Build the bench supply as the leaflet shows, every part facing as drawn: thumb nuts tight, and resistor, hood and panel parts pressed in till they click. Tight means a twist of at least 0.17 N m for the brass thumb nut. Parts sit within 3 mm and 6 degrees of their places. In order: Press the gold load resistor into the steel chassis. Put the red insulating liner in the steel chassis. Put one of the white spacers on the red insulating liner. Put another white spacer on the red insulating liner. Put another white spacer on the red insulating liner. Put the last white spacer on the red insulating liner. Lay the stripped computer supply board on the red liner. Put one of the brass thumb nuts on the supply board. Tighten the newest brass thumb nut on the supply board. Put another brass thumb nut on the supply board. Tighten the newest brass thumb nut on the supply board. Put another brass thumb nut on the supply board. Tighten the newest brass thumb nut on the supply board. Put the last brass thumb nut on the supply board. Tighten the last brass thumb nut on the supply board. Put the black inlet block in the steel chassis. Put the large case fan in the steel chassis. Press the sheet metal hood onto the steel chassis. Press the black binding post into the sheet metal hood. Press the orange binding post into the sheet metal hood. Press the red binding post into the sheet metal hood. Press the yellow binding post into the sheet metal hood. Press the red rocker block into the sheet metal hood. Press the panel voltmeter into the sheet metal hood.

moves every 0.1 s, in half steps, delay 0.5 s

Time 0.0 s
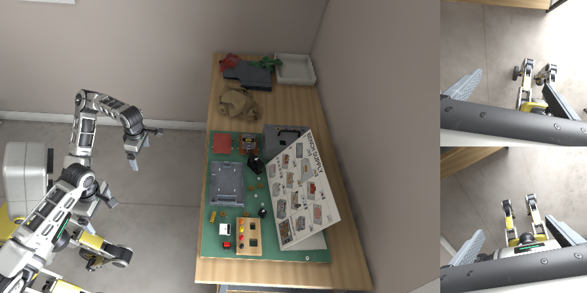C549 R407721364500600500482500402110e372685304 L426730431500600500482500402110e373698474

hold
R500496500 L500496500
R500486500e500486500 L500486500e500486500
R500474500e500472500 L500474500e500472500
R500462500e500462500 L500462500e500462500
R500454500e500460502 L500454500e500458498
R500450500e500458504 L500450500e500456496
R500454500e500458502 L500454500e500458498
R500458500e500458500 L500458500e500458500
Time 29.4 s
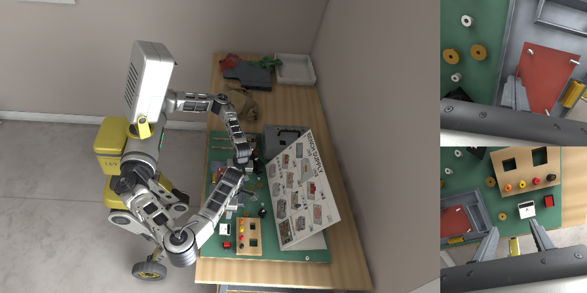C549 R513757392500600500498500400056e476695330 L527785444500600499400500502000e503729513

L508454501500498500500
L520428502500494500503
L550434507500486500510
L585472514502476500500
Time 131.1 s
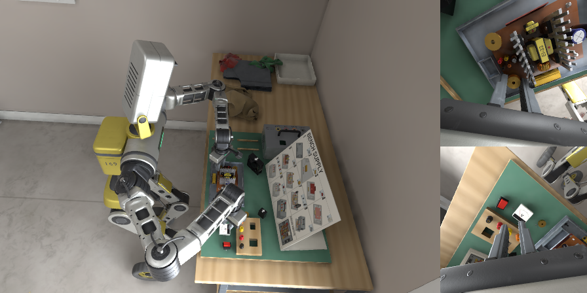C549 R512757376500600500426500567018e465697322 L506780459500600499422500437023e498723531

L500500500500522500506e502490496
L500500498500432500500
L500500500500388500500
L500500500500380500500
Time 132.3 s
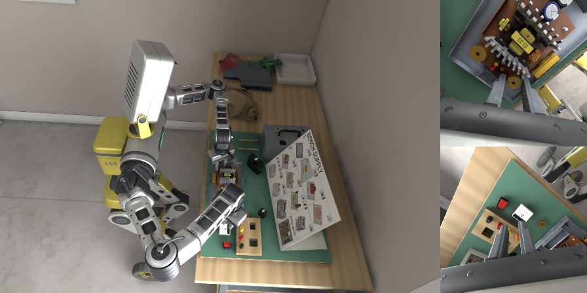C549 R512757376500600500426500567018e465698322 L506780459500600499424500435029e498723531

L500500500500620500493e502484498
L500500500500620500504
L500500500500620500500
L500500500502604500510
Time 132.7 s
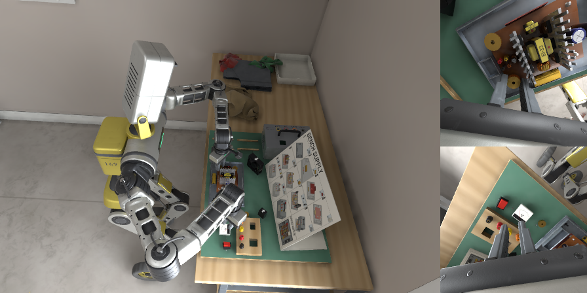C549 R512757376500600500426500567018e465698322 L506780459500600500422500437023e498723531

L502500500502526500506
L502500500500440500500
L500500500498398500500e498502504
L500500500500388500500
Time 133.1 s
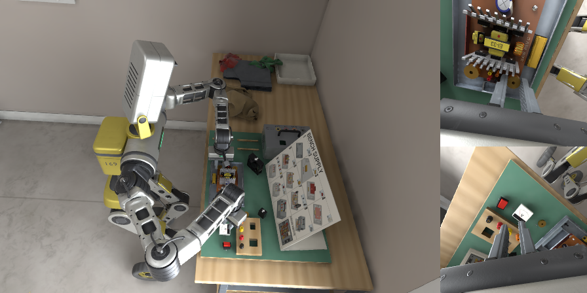C549 R512757376500600500426500567018e465697322 L506780459500600500402500521023e498720531

L500500500500388500500
L500500500500388500500
L500500500500390500500
L500500500500396500500
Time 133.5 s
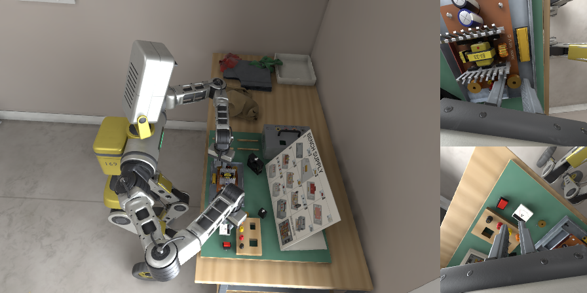C549 R512757376500600500426500567018e465697322 L506780459500600500402500522029e498721531

L500500500500434500500
L498500500500476500500
hold
L500500500
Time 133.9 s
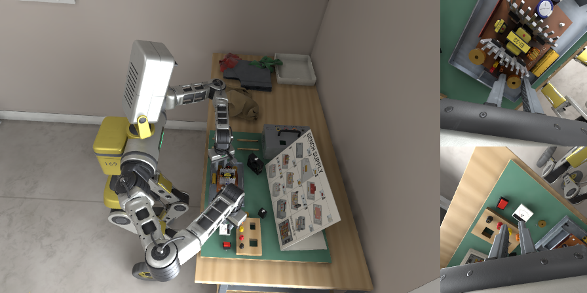C549 R512757376500600500426500567018e465697322 L506780459500600500418500442029e498723531

L500500500500508500489
L500500500500546500500e502488498
L500500500500588500500
L500500500500608500500
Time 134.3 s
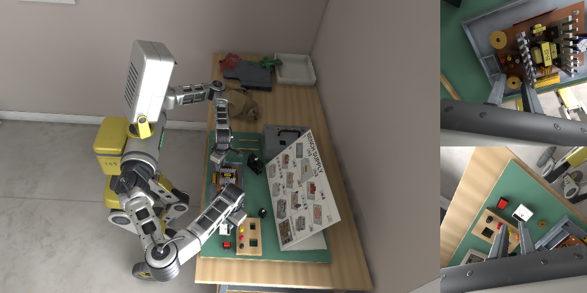C549 R512757376500600500426500567018e465697322 L506780459500600500447500415029e498724531

L500500500500612500495
L500500500500612500500
L500500500500610500500
L500500500500610500500e502486498
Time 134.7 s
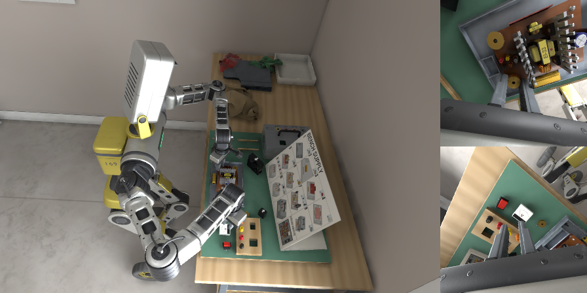C549 R512757376500600500426500567018e465697322 L506780459500600500429500430021e498722531

L500500500500596500510
L502500500500516500507
L502500500500430500500
L500500500500388500500
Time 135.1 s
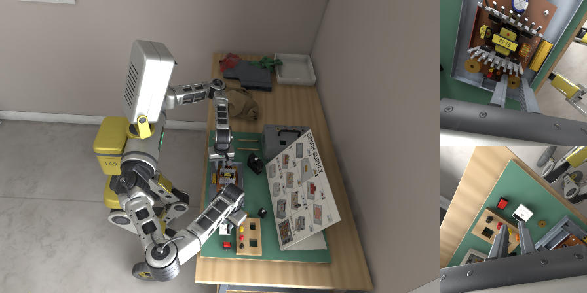C549 R512757376500600500426500567018e465697322 L506780459500600500400500505021e498721531

L498500500500380500500e500504500
L500500500500380500500
L500498500500380500500
L500498500500380500500
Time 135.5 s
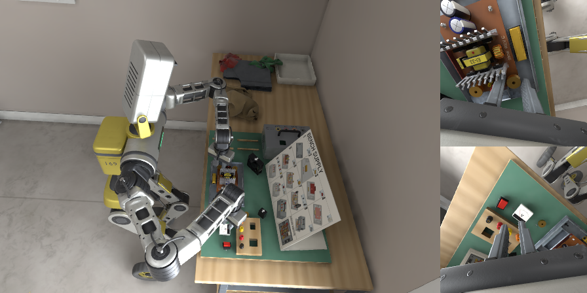C549 R512757376500600500426500567018e465697322 L506780459500600500408500539028e498721530

L500502500500396500489
L500502500500478500500
L500500500500568502500e500492502
L500500500500612502500
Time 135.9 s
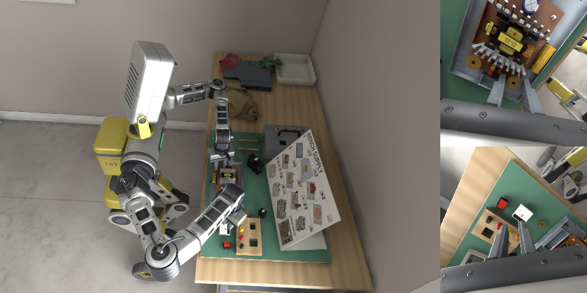C549 R512757376500600500426500567018e464698322 L506780459500600500412500453028e498722531

L500500500500620500500
L500500500500620500495
L500500502500620500500e502486500
L500500502500620500500
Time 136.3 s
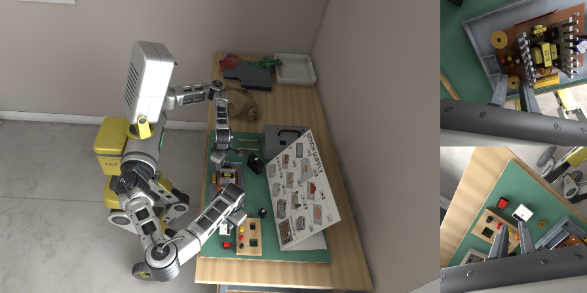C549 R512757376500600500426500567018e465697322 L506780459500600500437500422022e498723531

L500500502500604500510
L502500500500522500507
L502500500500432498500
L500500500500388498500e500502500
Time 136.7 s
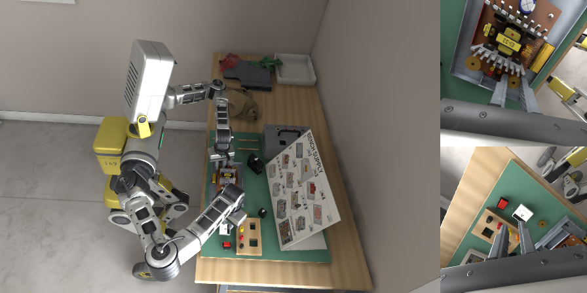C549 R512757376500600500426500567018e465697322 L506780459499600500400499499021e498721530

L500500500500380500500
L500500500500380500500
L500500500500380500500
L500500500500380500500
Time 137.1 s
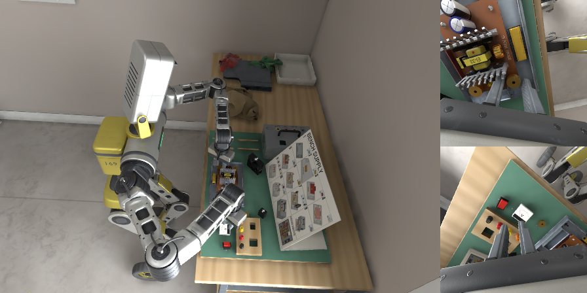C549 R512757376500600500426500567018e465697322 L506780459499600500408499538028e498721530

L500500500500396500489e498506504
L500500500500478500500
L500500500500568500500
L500500500500612500500
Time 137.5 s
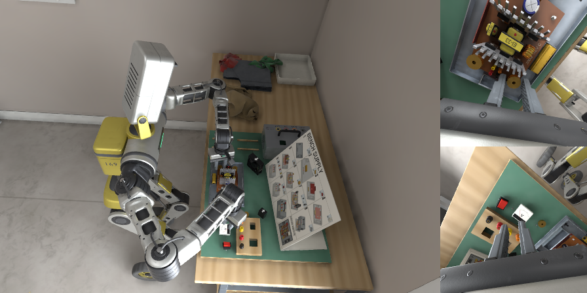C549 R512757376500600500426500567018e464698322 L506780459500600500412500453028e498723531

L500500500500620500494
L500500502500620500500e502484498
L500500502500620500500
L500500502500622500500
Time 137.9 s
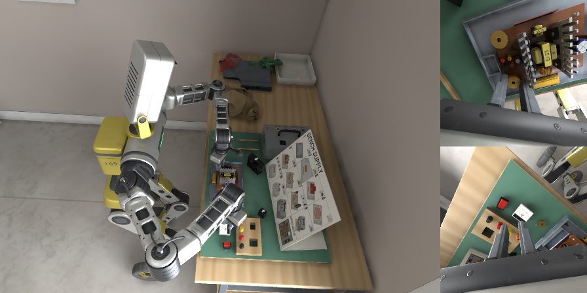C549 R512757376500600500426500567018e465697322 L506780459500600500437500422022e498723531

L502500502500604500510
L502500502502522500507
L500500500500432500500
L500500498500388500500e500502498
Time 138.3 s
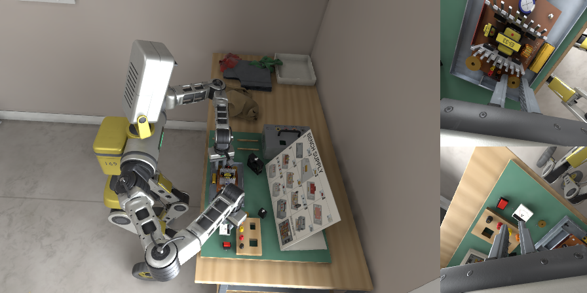C549 R512757376500600500426500567018e465697322 L506780459500600499400500499022e498721531

L500500500500380500500
L500500498500380500500
L500500500500380500500
L500500500500380500500
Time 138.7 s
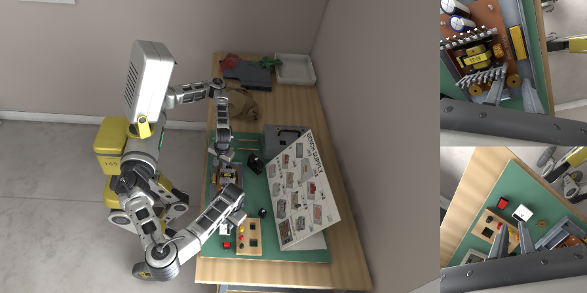C549 R512757376500600500426500567018e465697322 L506780459499600500408499539029e498721531

L500500500500396500488
L500502500500478500500e500498500
L500502500500568500500
L500502500500612500500
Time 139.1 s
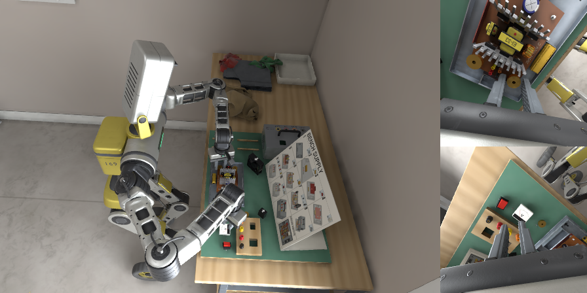C549 R512757376500600500426500567018e465697322 L506780459500600499412499453029e498722531

L500502500500620500493
L500502502500622500504
L500500502500622500500e502486500
L500500502502620500500
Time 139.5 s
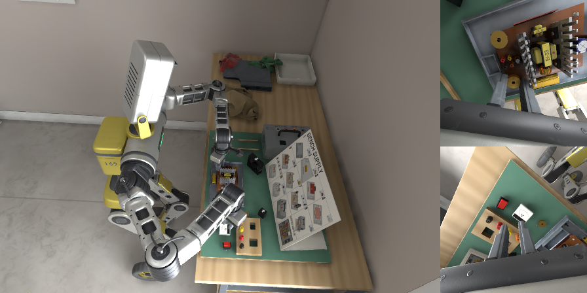C549 R512757376500600500426500567018e465697322 L506780459500600499437500422023e498723531

L502500502502604500510
L502500502500520500506
L500500498500432498500
L500500498500388500500e500502498
